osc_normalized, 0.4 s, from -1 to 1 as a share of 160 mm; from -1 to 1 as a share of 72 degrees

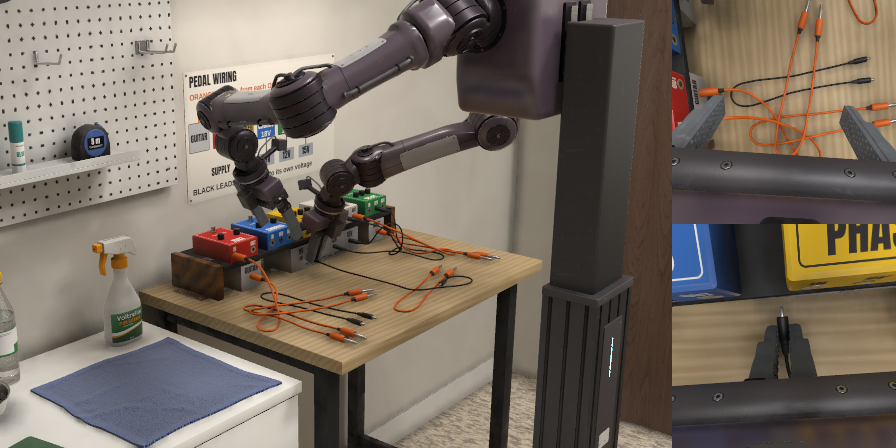R 539 50 43, 33 0 -94, -1 -100 0, 10. L 444 267 183, -10 -46 -88, -98 21 0, 110. Base. Camera -833 1639 741, 61 -74 -28, -77 -64 1

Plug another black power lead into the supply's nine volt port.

[0.010, 0.002, -0.015, -0.001, -0.001, -0.003, 1.00, -0.001, -0.003, 0.001, 0.000, 0.000, 0.000, -1.00, 0.000, 0.000, 0.000]
